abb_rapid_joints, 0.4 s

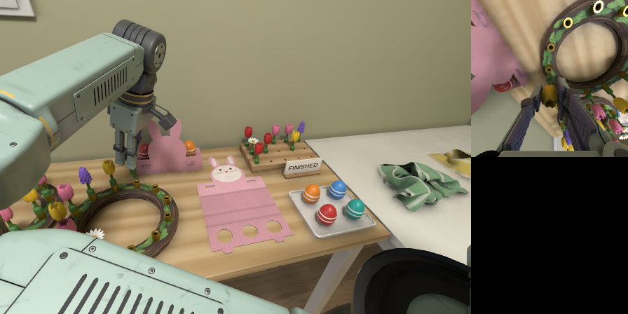R joints -40 108 81 98 86 96 90, 765 -75 121, 22 13 -97, -50 87 0, 24. Torso joints 552. Camera 311 132 455, 49 -66 -58, -77 -64 8
MoveAbsJ [-39.7,108.1,80.5,98.5,85.6,96.3,90.3], vmax, fine, tool0;
g_MoveTo 23.5;
Set_torso [552.4];

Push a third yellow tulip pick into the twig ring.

MoveAbsJ [-39.9,106.8,82.0,99.8,86.9,94.9,89.5], vmax, fine, tool0;
g_MoveTo 19.9;
